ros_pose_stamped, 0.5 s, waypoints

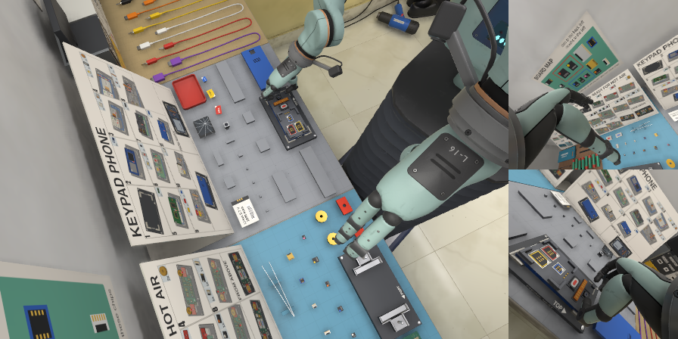R 243 -353 35, 0 0 -100, 94 -34 0, 21, tips 14 16 91, 13 63 92, 5 36 62. L 470 -29 463, 0 0 -100, -100 0 0, 81, tips 13 10 103, 18 -89 104, 3 -90 105. Base. Camera 614 -52 799, -23 -25 -94, -71 70 -1
right_pose: {position: {x: 0.2426, y: -0.3526, z: 0.0354}, orientation: {x: 0.819, y: 0.574, z: 0.001, w: 0.002}}
right_gripper: {position: 0.0206}
right_thumb: {thumb_x: 0.0136, thumb_y: 0.0164, thumb_z: 0.0910}
right_index: {index_x: 0.0134, index_y: 0.0629, index_z: 0.0922}
right_middle: {middle_x: 0.0052, middle_y: 0.0363, middle_z: 0.0624}
left_pose: {position: {x: 0.4705, y: -0.0286, z: 0.4629}, orientation: {x: 0.707, y: -0.707, z: -0.001, w: 0.001}}
left_gripper: {position: 0.0806}
left_thumb: {thumb_x: 0.0127, thumb_y: 0.0103, thumb_z: 0.1033}
left_index: {index_x: 0.0178, index_y: -0.0890, index_z: 0.1043}
left_middle: {middle_x: 0.0034, middle_y: -0.0895, middle_z: 0.1052}
base: {forward: 0.0000, left: 0.0000, turn_left: 0.000}

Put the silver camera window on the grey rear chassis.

right_pose: {position: {x: 0.2846, y: -0.3682, z: 0.0332}, orientation: {x: 0.818, y: 0.573, z: 0.036, w: -0.027}}
right_gripper: {position: 0.0114}
right_thumb: {thumb_x: 0.0139, thumb_y: 0.0212, thumb_z: 0.0906}
right_index: {index_x: 0.0138, index_y: 0.0550, index_z: 0.0916}
right_middle: {middle_x: 0.0052, middle_y: 0.0363, middle_z: 0.0625}
left_pose: {position: {x: 0.4705, y: -0.0288, z: 0.4625}, orientation: {x: 0.707, y: -0.707, z: 0.000, w: 0.001}}
